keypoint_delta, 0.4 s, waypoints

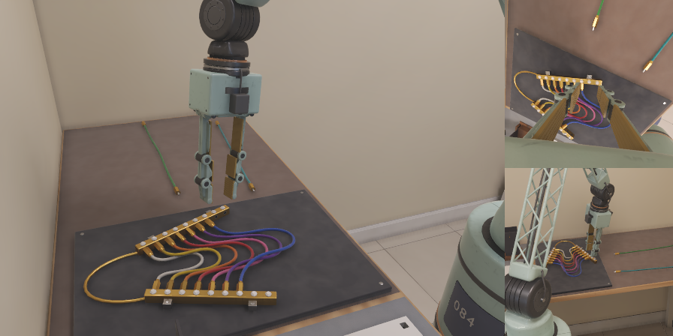R -62 457 737, -7 98 -19, 80 17 57, 46. Base. Camera 547, 1 48 88, 100 -2 0

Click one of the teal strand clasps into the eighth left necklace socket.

R563497612500515584522493543 B500500500
